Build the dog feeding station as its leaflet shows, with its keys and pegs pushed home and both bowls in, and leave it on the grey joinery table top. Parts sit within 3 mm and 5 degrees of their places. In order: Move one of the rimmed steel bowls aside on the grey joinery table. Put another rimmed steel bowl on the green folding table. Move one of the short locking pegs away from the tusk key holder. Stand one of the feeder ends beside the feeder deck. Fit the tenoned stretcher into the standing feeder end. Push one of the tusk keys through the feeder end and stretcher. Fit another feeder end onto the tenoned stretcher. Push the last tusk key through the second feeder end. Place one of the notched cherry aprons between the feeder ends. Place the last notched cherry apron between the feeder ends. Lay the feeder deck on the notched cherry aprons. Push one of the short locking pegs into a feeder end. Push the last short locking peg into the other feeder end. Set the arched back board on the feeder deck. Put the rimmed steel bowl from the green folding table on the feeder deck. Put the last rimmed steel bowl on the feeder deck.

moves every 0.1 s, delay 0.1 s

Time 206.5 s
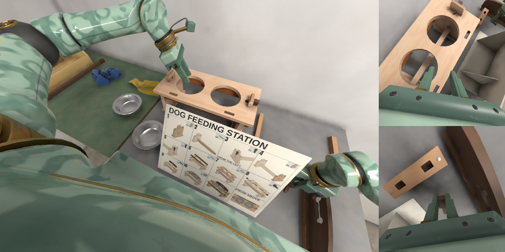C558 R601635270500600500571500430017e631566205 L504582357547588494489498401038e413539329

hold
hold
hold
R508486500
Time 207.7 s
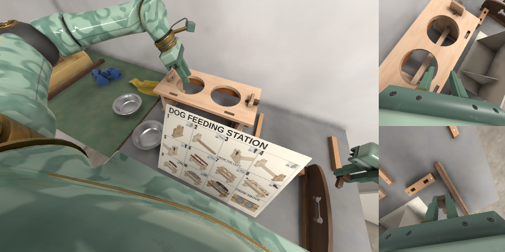C558 R621601270500600500571500430017e635550199 L504582357547588494489498401038e413539329

R522462501500499500500
R517470500
R513478500
R508487500
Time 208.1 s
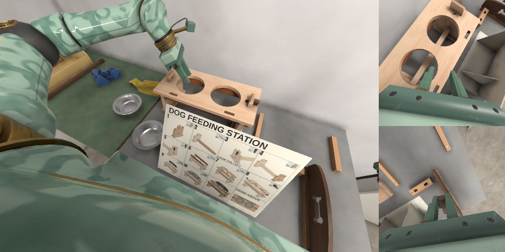C558 R630586270500600500572500431017e635544199 L504582357547588494489498401038e413539329

R504494500
R501498499
R500499499
hold
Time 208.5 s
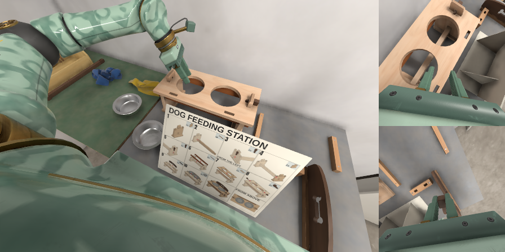C558 R632583270500600500572500430017e636543199 L504582357547588494489498401038e413539329

hold
B500501503
B501504511
B503508523
B504512536
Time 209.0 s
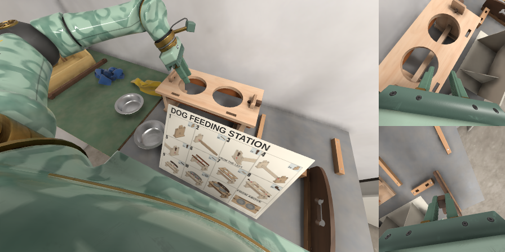C558 R632583270500600500572500430017e635543198 L503582357547588494489499401038e413539330

B505516547
B506519555
B507522563
B507524569
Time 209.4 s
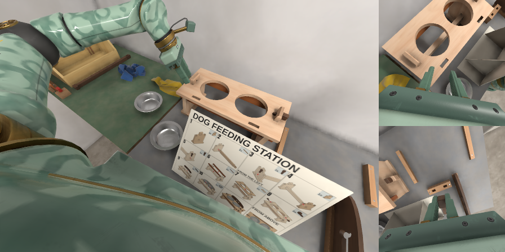C558 R632583270500600500572500430017e635543200 L503582357547588494489499401038e412539329

B507525574
B507526577
B507526575
B507525572
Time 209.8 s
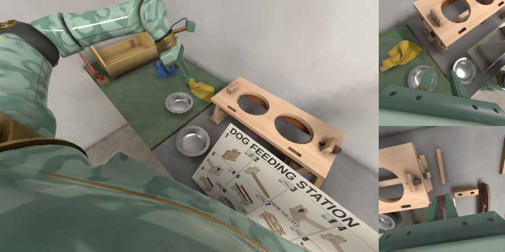C558 R632583270500600500572500430017e636543199 L504582357547588493489498401038e413539329

B507523568
B507522564
B506519553
B505515544
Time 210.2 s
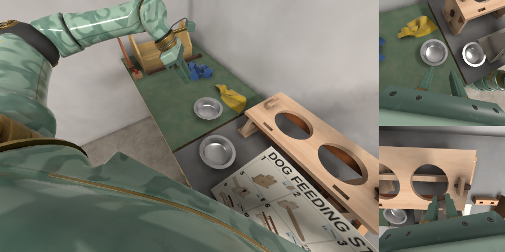C558 R632583270500600500572500430017e636543195 L504582357547588493489498401038e416539329

B503511534
B502508523
B501504510
hold
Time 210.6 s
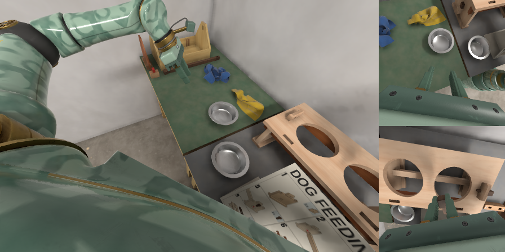C558 R632583270500600500572500430017e636543199 L504582357547588493489498401038e413539329

hold
hold
hold
hold
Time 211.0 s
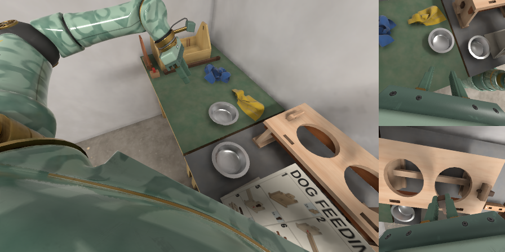C558 R632583270500600500572500430017e636543199 L504582357547588494489498401038e412539329

hold
hold
R494499511500494500500
R488499524500489500500
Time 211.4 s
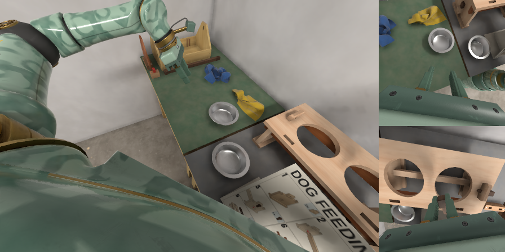C558 R631583271500600500573500431017e636543200 L504582357547588494489499401038e413539329

R485500534500485500500
R483500538500483500500
R482499539501482500500
R482499539501482500500
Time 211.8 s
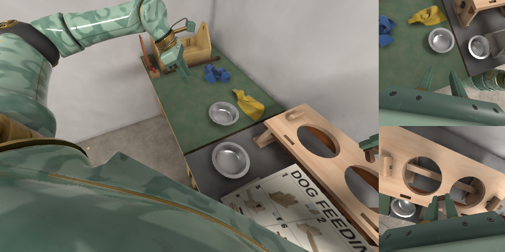C558 R625583286500600499587500450017e635544214 L504582357547588494489498401038e413539329

R482500539501481500500
R482500539501481500500
R482499539501482500500
R482499539501482500500
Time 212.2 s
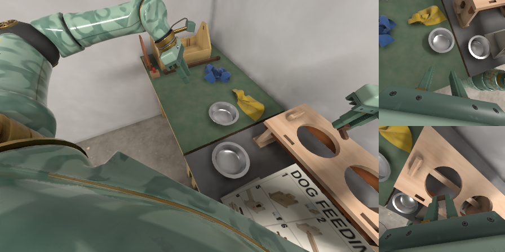C558 R617583303500600499597500477017e632543232 L504582357547588494489499401038e413539329

R482500538501482500500
R482502538501482500500
R483503538501481500500
R483506537501481500500
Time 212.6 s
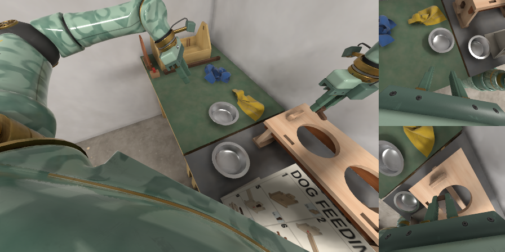C558 R609584321500600499600500505017e624541249 L504582357547588494489499401038e413539329

R484511534501482500500
R486517531501483500500
R488525525501484500500
R491528518501487500500
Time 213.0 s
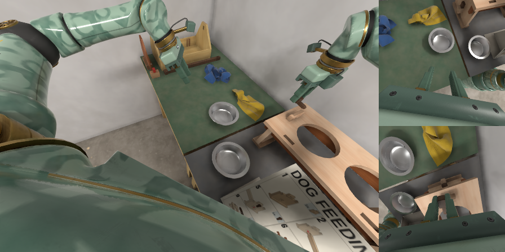C558 R602591336500600499594500535017e610542265 L504582357547588494489498401038e413539329

R496524510501492500500
R499517503501497500500
R500510500
R500505499
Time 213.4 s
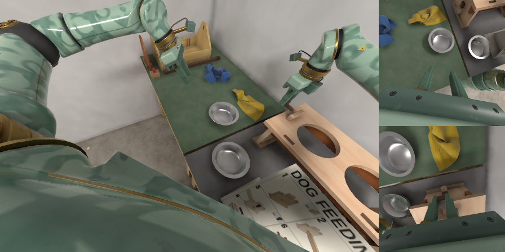C558 R601599339500600500591500542017e607546267 L504582357547588494489498401038e413539329

hold
hold
hold
R502501499
R503504499
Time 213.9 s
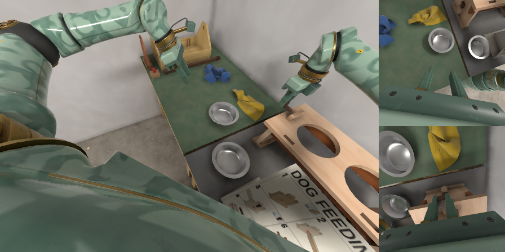C558 R601600339500600500591500542017e607546267 L504582357547588494489498401038e413539329

R503505499
R502505499
R501504498
R501502498
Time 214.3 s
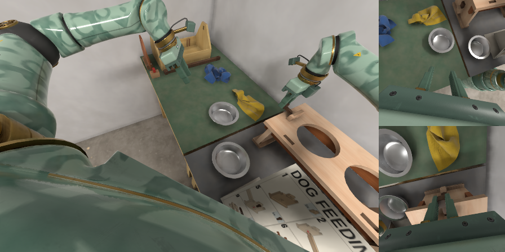C558 R602602339500600500591500542017e607547267 L504582357547588494489498401038e413539329

R501501499
hold
R499499500500500499500
hold
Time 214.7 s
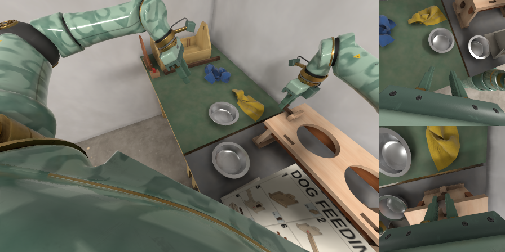C558 R602603339500600500591500542017e608548267 L504582357547588494489498401038e413539329

hold
R500500499
hold
R500500498
R501500496501500501500
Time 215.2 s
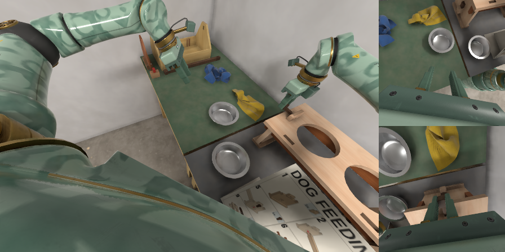C558 R602603339501600500591499542017e608548266 L504582357547588494489498401038e413539329

R502500494
R503500492e507506493
R503500492
R502500493
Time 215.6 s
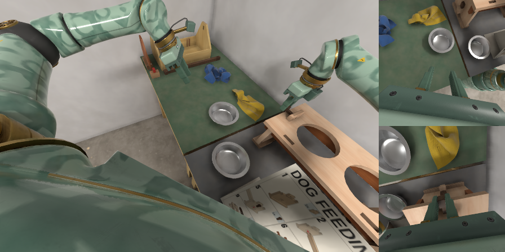C558 R603603336500600501591500542017e610549264 L504582357547588494489498401038e413539329

R502500496
R501500497
hold
hold
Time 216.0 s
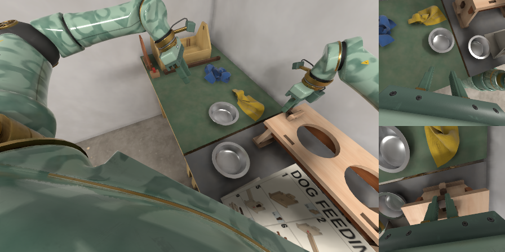C558 R604603334500600501591500542017e612550262 L504582357547588494489498401038e413539329

hold
R501500498
R502500495
R503500493
R504500493
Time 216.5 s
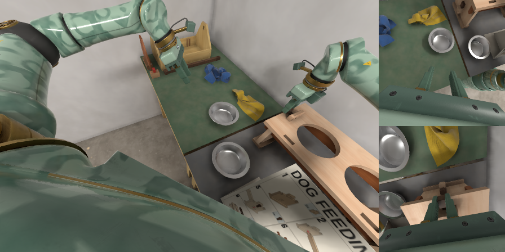C558 R605603333500600501591500542017e613550261 L504582357547588494489498401038e413539329

R503500493
R503500493
R502500495
R501500497
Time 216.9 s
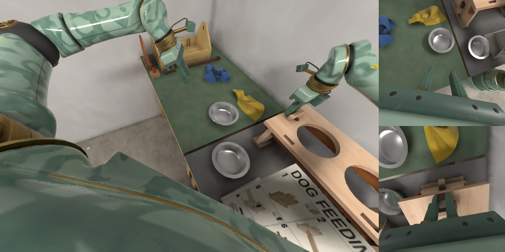C558 R606603331500600501591500542017e615550259 L504582357547588494489498401038e413539329

hold
hold
hold
R501500498500500500523
hold
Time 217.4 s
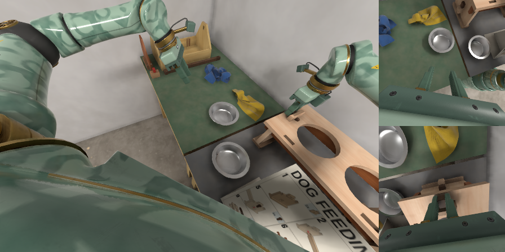C558 R606603330500600501591500542017e616550258 L504582357547588493489498401038e413539329

hold
hold
R499499500
hold
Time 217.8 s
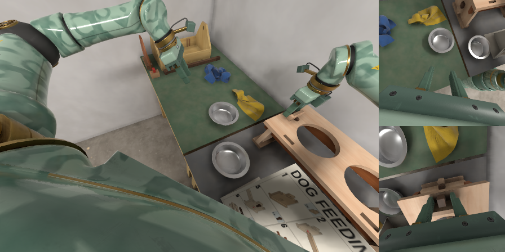C558 R606603330500600501591500542040e616550258 L504582357547588494489498401038e413539329

hold
hold
R500492500
R500483499
R500476499
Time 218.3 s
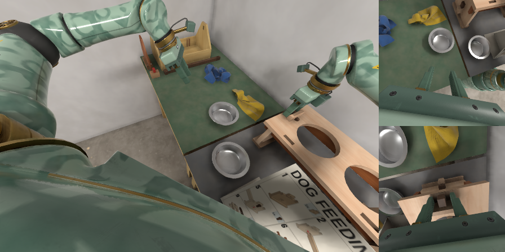C558 R606602330500600501591500542040e616549258 L504582357547588494489498401038e413539329

R500474499
R500476499
R500481499
R500488500
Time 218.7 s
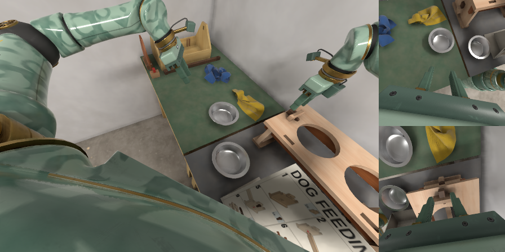C558 R606592330500600501591500542040e617543258 L504582357547588494489498401038e413539329

R500494500
hold
hold
R500499499
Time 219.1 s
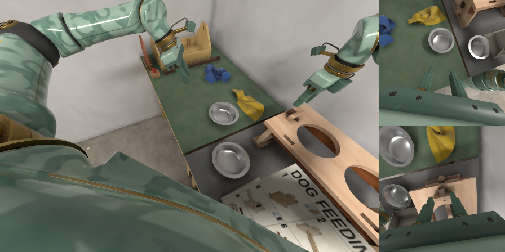C558 R606588330500600501591500542040e617541258 L504582357547588494489498401038e413539329

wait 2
B498501494
B495502483
B492503470
B489504458
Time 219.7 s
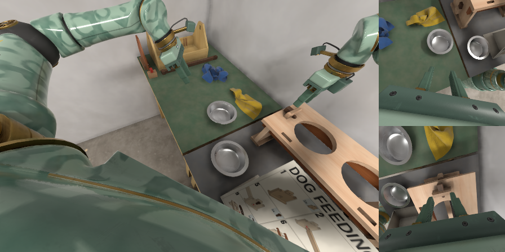C558 R606588330500600501591500542040e617541258 L504582357547588493489498401038e413539328

B487505449
B484506441
B482507433
B481507428
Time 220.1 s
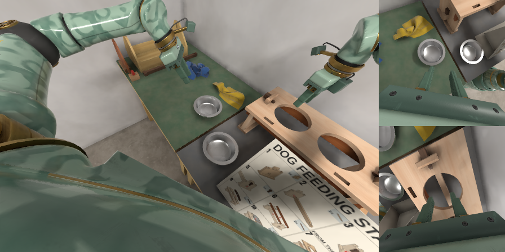C558 R606588330500600501591500542040e617541258 L504582357547588493489498401038e413539329

B480508424
B480508424
B480508426
B481508429
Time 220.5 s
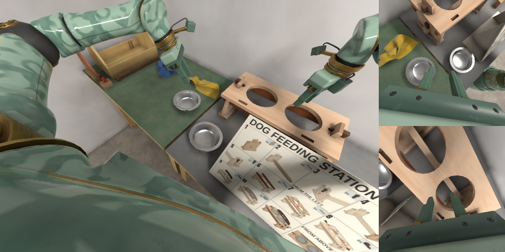C558 R606588330500600501591500542040e616541263 L504582357547588493489498401038e410539327

B482507434
B485506442
B487505451
B489504460
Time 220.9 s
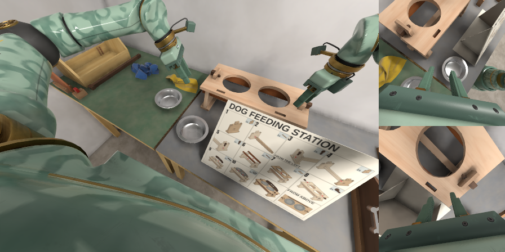C558 R606588330500600501591500542040e617541261 L504582357547588494489499401038e411539328

B492503471
B496501484
hold
hold
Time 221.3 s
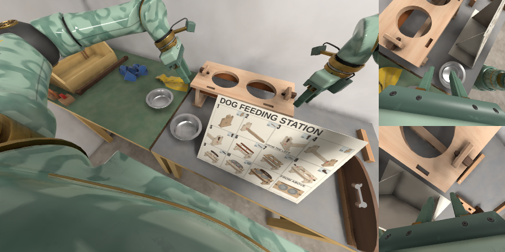C558 R606588330500600501591500542040e617541259 L504582357547588494489499401038e413539329

hold
hold
hold
hold
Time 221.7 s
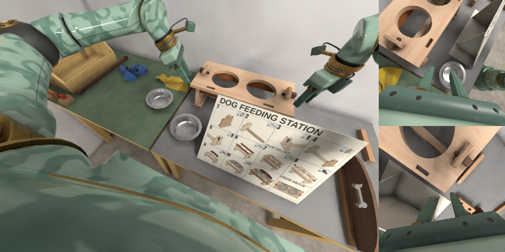C558 R606588330500600501591500542040e617541258 L504582357547588494489498401038e413539329

R512502491499505500500
R524505481497509500500
R533508474496512500500
R536510470496514500500
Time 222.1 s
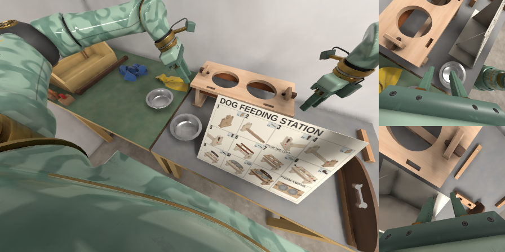C558 R615590323500600497595501531040e621542253 L504582357547588494489498401038e413539329

R537512468495515500500
R535512467495515500500
R534513466495515500500
R532514464496514500503
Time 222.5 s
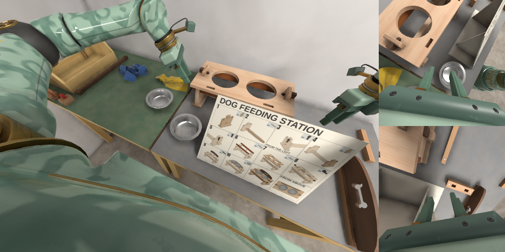C558 R629595310498600491599502511040e626543244 L504582357547588493489498401038e413539329

R530514464496513500500
R529513463496513500503
R528513462495513500500
R527513461495513500500
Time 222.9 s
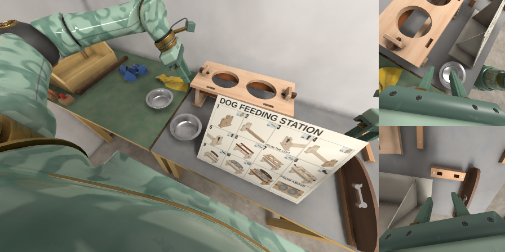C558 R642602294496599486599503490046e632545232 L504582357547588494489498401038e413539329

R526513460496513500500
R524513460496513500500
R523513459496513500500
R522514459496513500503
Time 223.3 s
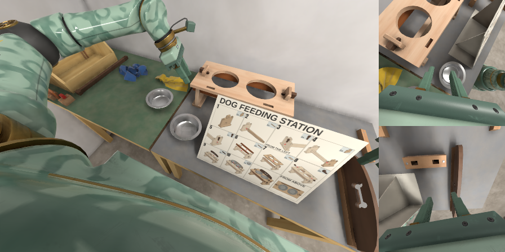C558 R654608277492598481595502470046e634547221 L504582357547588494489498401038e413539329

R517516465497510500500
R512518473497508500500
R505516484
R500512493
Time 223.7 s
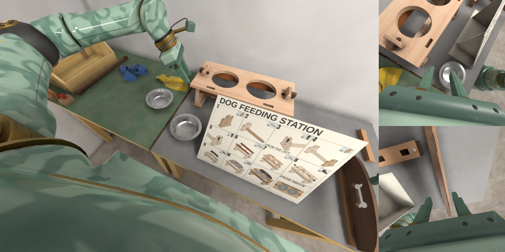C558 R660615263488597478590501456049e635549212 L504582357547588494489498401038e413539329

R499507498500500499500
R499504499
hold
hold
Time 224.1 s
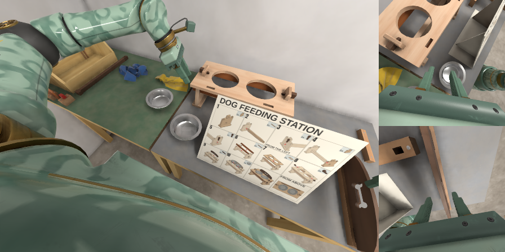C558 R660618262489597478590500456049e635550210 L504582357547588494489498401038e413539329

hold
R498508496
R497516492499500500500e499510497
R496520490
R496521491499500500500
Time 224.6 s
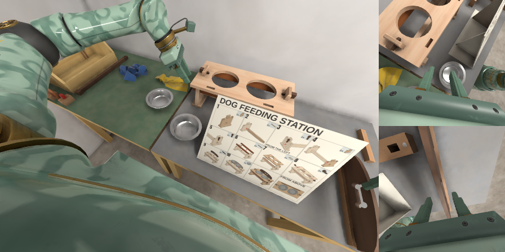C558 R660622260489597477590500456049e635552209 L504582357547588494489498401038e413539329

R497520493
R498517495
R498511497
R499506498
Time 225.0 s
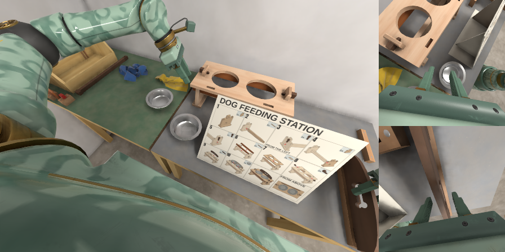C558 R658631257489596476590499456049e634555208 L504582357547588494489498401038e413539329

R499502499
hold
R500500500
R500500500500500500460
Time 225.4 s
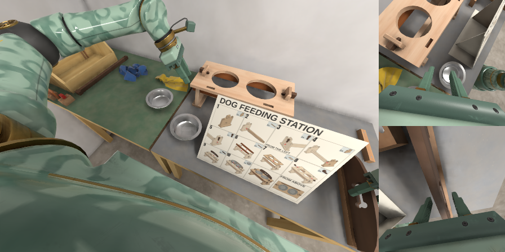C558 R658632256489596476590499456049e634556208 L504582357547588494489498401038e413539329

R500500499500500500460
R500499499500500500469
hold
R500498500
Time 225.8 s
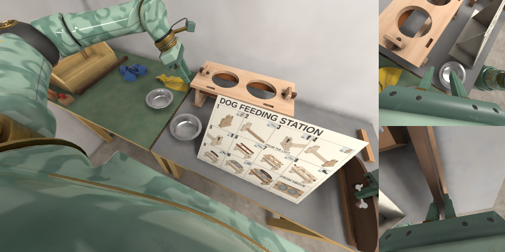C558 R658633256489596476590499456012e634556208 L504582357547588494489498401038e413539329

R500495500
R500490500
R500485500
R500482500
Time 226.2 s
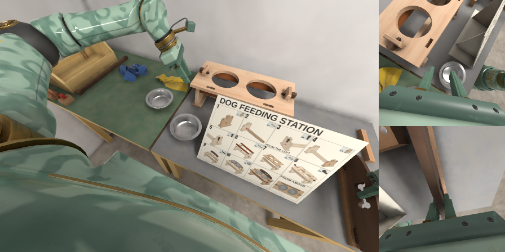C558 R658630256489596476590499456012e634555208 L504582357547588494489498401038e413539329

R499483499
R499485499
R500490500
R500494500
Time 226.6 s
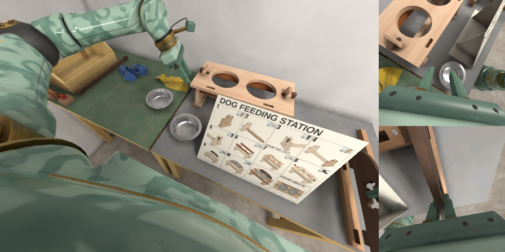C558 R658623256489596476590499456012e635552206 L504582357547588494489498401038e413539329

hold
hold
hold
R494486505500503500500 L489499500
R488471511500507500500 L480499500
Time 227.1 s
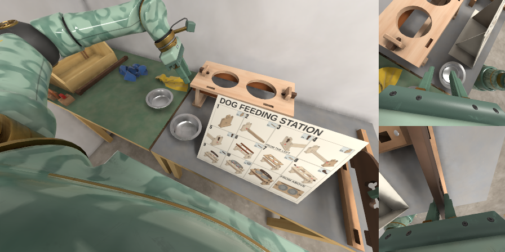C558 R658622256489596476590499456012e635552206 L503582357547588494489498401038e412539329

R483459515500510500500 L484499500
R481455517500511500500
R482454517499512500500
R481453518499512501500
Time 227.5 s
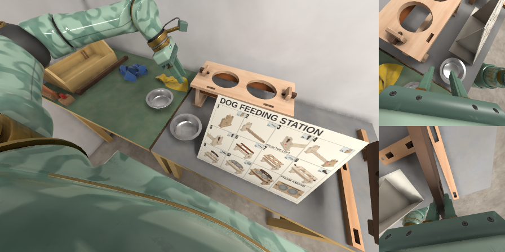C558 R649602265485596478580499440012e636546208 L498582357547588494489498401038e408539326

R480454518500512501500
R480453518500512500500
R481453517500512500500e500479514
R480453518500512500500e499474516
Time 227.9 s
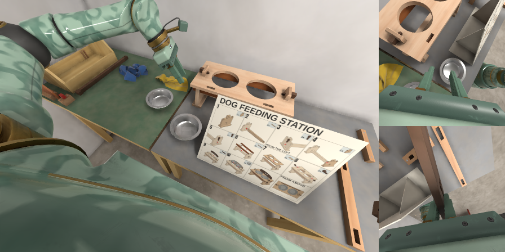C558 R642584272481596481569499428012e636541211 L498582357547588494489498401038e409539327

R480454518499512500500e497473515
R480454519500512500500e496471517
R478457520500512500500e495473518
R475460523500512500500e492475520 Le500497500
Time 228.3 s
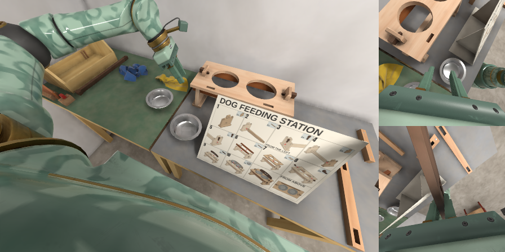C558 R633564280478596485554499416012e635529218 L498582357547588494489498401038e409539326

R472466527500513500500e491481524
R468472530500514500500
R464480533500513500500
R463488535500513501500
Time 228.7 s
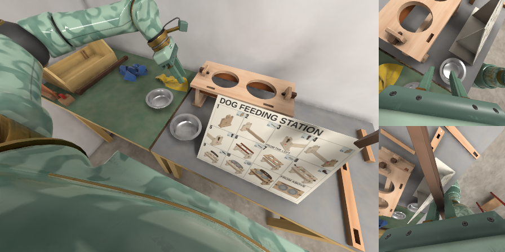C558 R620550293476596489536499407012e631520229 L498582357547588494489498401038e408538326

R462493536500513501500
R462498536500512500500
R461501536500512500500
R462504536501512500500
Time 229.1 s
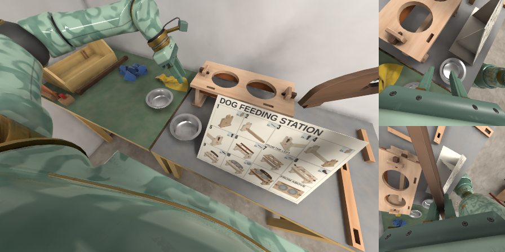C558 R604547309474596493517498401012e625521244 L498582357547588494489498401038e408538326

R462508537501512500500
R464512535500512500500
R464517534500513500500
R465522533501513500500
